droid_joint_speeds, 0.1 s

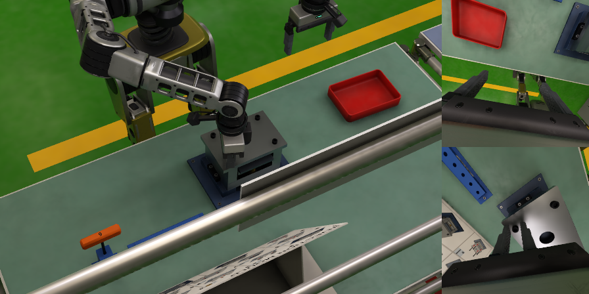R joints 114 21 -120 76 -63 76 163, 526 -127 1068, 0 0 -100, -88 47 0, 22. L joints 125 56 -108 117 -68 91 -128, 370 221 1133, 0 0 -100, -11 -99 0, 110. Torso joints 476. Base. Camera 1295 -699 2374, -49 35 -80, 56 83 2

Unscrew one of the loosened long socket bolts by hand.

[-0.05, 0.03, 0.10, 0.00, -0.09, 0.06, -0.75, 1.00, 0.00, 0.00, 0.00, 0.00, 0.00, 0.00, 0.00, 0.00, 0.000, 0.000, 0.000, 0.00]
